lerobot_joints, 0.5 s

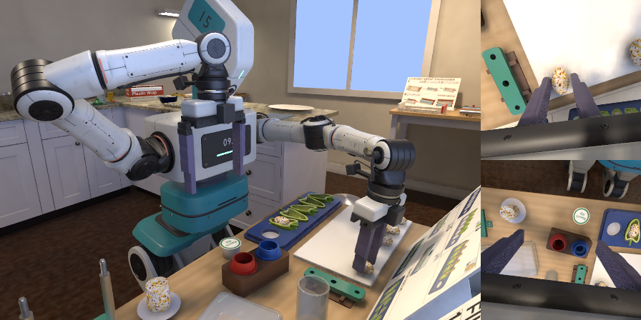R joints 152 48 -110 113 -43 100 -118, 310 -208 231, 0 0 -100, 0 100 0, 128. L joints 98 -11 -96 27 -77 99 -151, 567 0 33, -12 2 -99, 16 99 0, 36. Torso joints 206. Base. Camera 777 -646 466, -64 71 -29, 74 67 -1
{"right_j1.pos": 151.5, "right_j2.pos": 48.3, "right_j3.pos": -110.2, "right_j4.pos": 113.4, "right_j5.pos": -43.3, "right_j6.pos": 100.4, "right_j7.pos": -117.8, "right_grip.pos": 100, "left_j1.pos": 97.6, "left_j2.pos": -10.8, "left_j3.pos": -95.6, "left_j4.pos": 26.9, "left_j5.pos": -76.9, "left_j6.pos": 99.5, "left_j7.pos": -151.0, "left_grip.pos": 28, "t1.pos": 206.2, "forward.pos": 0.0, "left.pos": 0.0, "turn_left.pos": 0.0}

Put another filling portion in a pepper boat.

{"right_j1.pos": 151.5, "right_j2.pos": 48.3, "right_j3.pos": -110.2, "right_j4.pos": 113.4, "right_j5.pos": -43.3, "right_j6.pos": 100.4, "right_j7.pos": -117.8, "right_grip.pos": 100, "left_j1.pos": 97.5, "left_j2.pos": -11.2, "left_j3.pos": -95.6, "left_j4.pos": 26.3, "left_j5.pos": -76.9, "left_j6.pos": 99.7, "left_j7.pos": -151.4, "left_grip.pos": 17, "t1.pos": 206.1, "forward.pos": -0.1, "left.pos": 0.0, "turn_left.pos": 0.0}
